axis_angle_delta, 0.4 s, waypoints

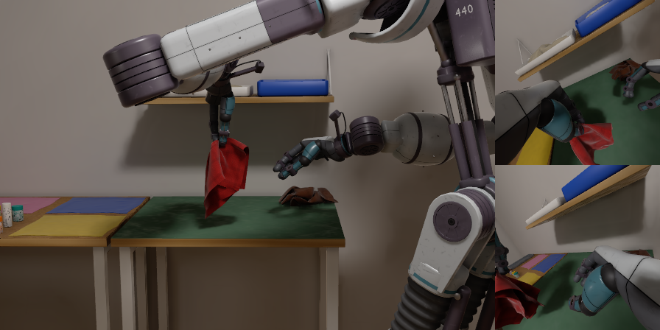R 513 -66 904, 49 65 -58, 83 -55 8, 33, tips 21 31 154, 30 85 155, 6 85 154. L 585 95 1007, 1 -1 -100, -83 56 -1, 0, tips 21 -46 154, 31 -63 155, 6 -62 154. Base. Camera -784 1398 1202, 69 -71 -14, -72 -70 -1

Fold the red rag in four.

right position: -0.1 2.0 0.1; rotation: 0.92 -0.34 -0.19 6.8; gripper: 3.3; thumb: 0.0 0.0 0.0; index: 0.0 0.0 0.0; middle: 0.0 -0.1 -0.1
left position: -0.6 0.7 0.2; rotation: 0.00 0.02 1.00 12.7; thumb: 0.3 -2.2 -0.7; index: -0.2 1.5 -0.6; middle: 0.1 0.5 -0.3
base: 0.0 0.0 0.0
